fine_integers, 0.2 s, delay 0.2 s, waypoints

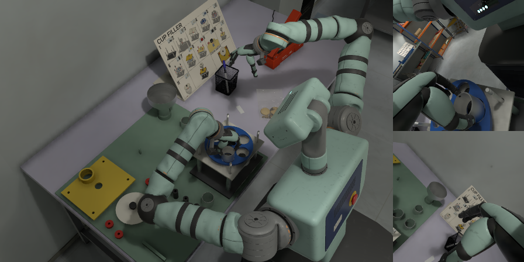R 475 -240 1096, 0 0 -100, 100 0 0, 81, tips 13 -10 103, 18 89 104, 3 90 105. L 371 -20 938, 1 1 -100, 50 86 2, 25, tips 12 -13 104, 13 -64 105, 5 -37 53. Base. Camera -29 643 1993, 40 -49 -78, -78 -62 -1
47464,-23981,109564,-22201,-22197,8,8060,1259,-1034,10330,1784,8898,10428,338,8962,10528,37105,-2001,93848,8141,30249,216,2480,1235,-1305,10440,1308,-6388,10503,542,-3702,5304,0,0,0

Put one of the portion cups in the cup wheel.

47430,-23957,109616,-22214,-22207,4,8060,1258,-1031,10331,1784,8896,10429,337,8961,10529,37105,-2015,92887,8031,30354,24,1094,1373,-2440,10338,1390,-5384,10360,540,-3704,5294,-38,2,1
